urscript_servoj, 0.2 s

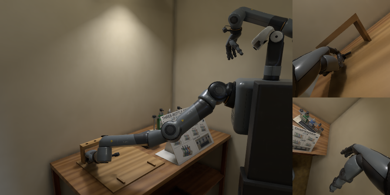R joints 143 30 -81 62 -69 104 -149, 387 117 621, -7 -39 -92, 89 39 -23, 96, tips 17 -13 122, 29 106 123, 6 107 125, -18 107 121. L joints -30 40 80 42 90 -41 -68, -49 879 13, 22 35 -91, -46 -79 -41, 0, tips 35 -77 94, 30 -110 121, 6 -40 65, -13 -37 59. Torso joints 722. Base. Camera -967 268 653, 93 29 -23, 29 -96 -1
servoj([2.4950, 0.5299, -1.4062, 1.0902, -1.2041, 1.8226, -2.5952]) # right
rq_move(0) # right
set_thumb([0.017, -0.013, 0.122]) # right
set_index([0.029, 0.106, 0.123]) # right
set_middle([0.006, 0.107, 0.125]) # right
set_ring([-0.018, 0.107, 0.121]) # right
servoj([-0.5177, 0.6917, 1.4046, 0.7320, 1.5741, -0.7108, -1.1789]) # left
rq_move(255) # left
set_thumb([0.035, -0.077, 0.094]) # left
set_index([0.030, -0.110, 0.121]) # left
set_middle([0.006, -0.040, 0.065]) # left
set_ring([-0.013, -0.037, 0.059]) # left
set_torso([0.722])
set_base([0.000, 0.000, 0.0000])

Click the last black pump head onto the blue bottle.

servoj([2.4952, 0.5291, -1.4064, 1.0894, -1.2041, 1.8228, -2.5954]) # right
set_index([0.029, 0.106, 0.124]) # right
servoj([-0.5178, 0.6920, 1.4040, 0.7311, 1.5737, -0.7105, -1.1788]) # left
set_thumb([0.035, -0.078, 0.095]) # left
set_index([0.029, -0.110, 0.121]) # left
set_middle([0.006, -0.041, 0.064]) # left
set_ring([-0.013, -0.038, 0.060]) # left
set_base([0.000, 0.000, 0.0002])
